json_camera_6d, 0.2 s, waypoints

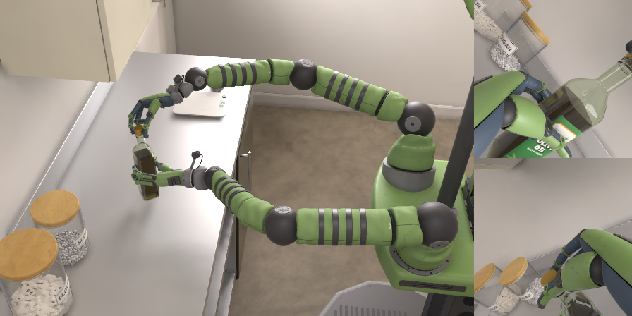R -301 -82 1828, -29 90 -33, -94 -21 26, 16, tips 17 21 148, 16 66 144, 7 37 70. L -301 22 1943, -68 -36 64, 73 -44 52, 65, tips 16 -5 147, 23 -84 145, 6 -85 146. Camera 1400, 0 -76 -64
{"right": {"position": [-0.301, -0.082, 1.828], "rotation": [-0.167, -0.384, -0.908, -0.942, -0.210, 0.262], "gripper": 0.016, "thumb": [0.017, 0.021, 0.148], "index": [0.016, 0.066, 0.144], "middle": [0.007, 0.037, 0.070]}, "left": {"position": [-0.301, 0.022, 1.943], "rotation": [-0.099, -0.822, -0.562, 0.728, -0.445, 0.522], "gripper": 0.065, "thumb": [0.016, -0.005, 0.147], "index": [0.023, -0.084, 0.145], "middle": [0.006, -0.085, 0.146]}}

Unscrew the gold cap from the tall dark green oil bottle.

{"right": {"position": [-0.300, -0.084, 1.829], "rotation": [-0.086, -0.379, -0.922, -0.983, -0.119, 0.141], "gripper": 0.001, "thumb": [0.017, 0.037, 0.148], "index": [0.018, 0.041, 0.135], "middle": [0.007, 0.037, 0.068]}, "left": {"position": [-0.301, 0.023, 1.944], "rotation": [-0.097, -0.821, -0.562, 0.727, -0.444, 0.523], "gripper": 0.049, "thumb": [0.017, -0.042, 0.147], "index": [0.021, -0.049, 0.136], "middle": [0.006, -0.068, 0.142]}}
